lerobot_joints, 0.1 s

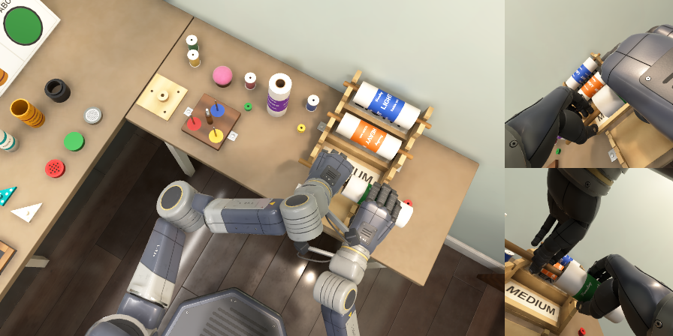R joints 7 41 -37 109 -20 -69 33, 604 -79 148, 75 -2 -67, 67 1 75, 43, tips 15 12 124, 20 70 125, 5 70 125, -12 71 122, -27 69 110. L joints 9 81 -53 83 33 -96 42, 599 19 141, 19 4 -98, -97 14 -18, 22, tips 15 -29 124, 20 -66 126, 4 -66 125, -12 -65 122, -27 -64 110. Torso joints 386. Base. Camera 316 65 1080, 22 12 -97, 50 -86 0
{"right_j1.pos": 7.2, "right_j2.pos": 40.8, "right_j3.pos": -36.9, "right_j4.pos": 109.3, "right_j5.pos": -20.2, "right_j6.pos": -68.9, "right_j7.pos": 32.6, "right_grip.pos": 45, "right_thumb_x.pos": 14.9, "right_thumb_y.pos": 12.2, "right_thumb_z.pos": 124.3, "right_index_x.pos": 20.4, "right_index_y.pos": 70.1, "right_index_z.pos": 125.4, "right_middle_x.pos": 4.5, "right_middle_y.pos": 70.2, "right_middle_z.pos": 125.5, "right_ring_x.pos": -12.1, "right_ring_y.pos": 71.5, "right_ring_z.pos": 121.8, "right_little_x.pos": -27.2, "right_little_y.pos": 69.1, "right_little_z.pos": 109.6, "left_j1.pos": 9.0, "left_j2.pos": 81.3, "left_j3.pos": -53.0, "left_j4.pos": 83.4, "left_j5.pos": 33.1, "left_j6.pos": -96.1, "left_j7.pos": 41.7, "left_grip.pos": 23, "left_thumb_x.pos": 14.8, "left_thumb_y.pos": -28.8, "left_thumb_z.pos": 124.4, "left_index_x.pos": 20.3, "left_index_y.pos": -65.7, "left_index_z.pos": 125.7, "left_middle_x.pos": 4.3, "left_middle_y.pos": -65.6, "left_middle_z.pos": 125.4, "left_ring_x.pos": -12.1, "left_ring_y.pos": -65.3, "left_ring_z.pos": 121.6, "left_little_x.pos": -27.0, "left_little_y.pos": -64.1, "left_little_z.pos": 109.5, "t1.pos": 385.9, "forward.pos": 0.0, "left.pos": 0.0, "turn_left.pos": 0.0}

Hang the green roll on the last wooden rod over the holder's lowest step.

{"right_j1.pos": 7.2, "right_j2.pos": 40.9, "right_j3.pos": -36.9, "right_j4.pos": 109.4, "right_j5.pos": -20.2, "right_j6.pos": -69.0, "right_j7.pos": 32.6, "right_grip.pos": 29, "right_thumb_x.pos": 14.5, "right_thumb_y.pos": 33.2, "right_thumb_z.pos": 121.3, "right_index_x.pos": 21.0, "right_index_y.pos": 60.4, "right_index_z.pos": 123.4, "right_middle_x.pos": 4.0, "right_middle_y.pos": 64.4, "right_middle_z.pos": 124.2, "right_ring_x.pos": -12.2, "right_ring_y.pos": 69.0, "right_ring_z.pos": 121.3, "right_little_x.pos": -27.3, "right_little_y.pos": 68.0, "right_little_z.pos": 109.3, "left_j1.pos": 17.1, "left_j2.pos": 77.7, "left_j3.pos": -49.6, "left_j4.pos": 86.8, "left_j5.pos": 39.8, "left_j6.pos": -92.7, "left_j7.pos": 30.0, "left_grip.pos": 63, "left_thumb_x.pos": 14.8, "left_thumb_y.pos": -4.4, "left_thumb_z.pos": 124.4, "left_index_x.pos": 20.3, "left_index_y.pos": -89.1, "left_index_z.pos": 125.7, "left_middle_x.pos": 4.3, "left_middle_y.pos": -82.9, "left_middle_z.pos": 125.9, "left_ring_x.pos": -12.1, "left_ring_y.pos": -84.3, "left_ring_z.pos": 122.1, "left_little_x.pos": -28.5, "left_little_y.pos": -88.3, "left_little_z.pos": 109.0, "t1.pos": 385.9, "forward.pos": 0.0, "left.pos": 0.0, "turn_left.pos": 0.0}
